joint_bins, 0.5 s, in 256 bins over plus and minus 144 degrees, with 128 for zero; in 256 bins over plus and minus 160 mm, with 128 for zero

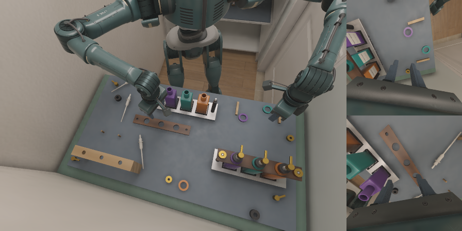R joints 109 52 -113 107 -80 83 7, 433 -254 142, -6 -4 -100, 70 -72 -1, 62. L joints 110 27 -116 73 112 -80 76, 560 180 180, 0 1 -100, -60 80 0, 32. Torso joints 427. Base. Camera 756 -176 783, -40 -2 -91, 16 98 -9

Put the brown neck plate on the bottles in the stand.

121 128 125 125 122 118 110 144 128 128 128 128 128 128 128 74 128 128 128 128
